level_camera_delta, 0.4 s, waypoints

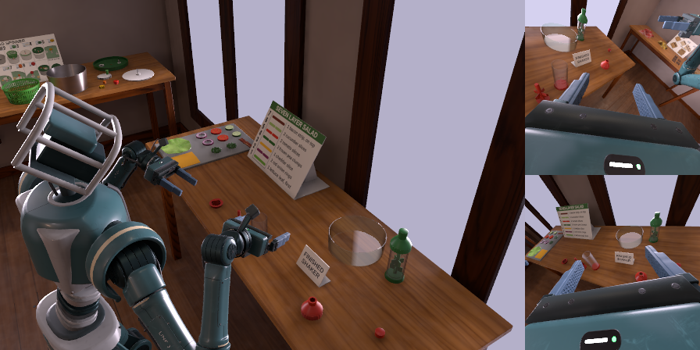R -5 754 885, 48 39 79, 84 5 -54, 110. L -256 818 1168, 82 36 -43, -39 -20 -90, 79. Base. Camera 1961, -1 55 83, 100 2 0

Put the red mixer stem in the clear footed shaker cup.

R500500500 L548558549520503530461
